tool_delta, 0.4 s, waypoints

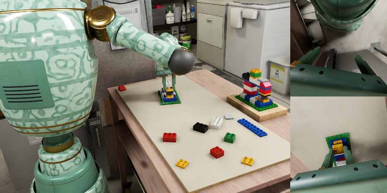R 76 485 1160, 0 100 1, -100 1 -7, 31. L -421 659 1181, 0 100 0, -100 0 7, 110. Base. Camera 1321, -3 41 91, 100 8 0

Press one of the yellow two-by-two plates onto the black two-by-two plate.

R500500515500500500490 L500500500500500500500 B500500500
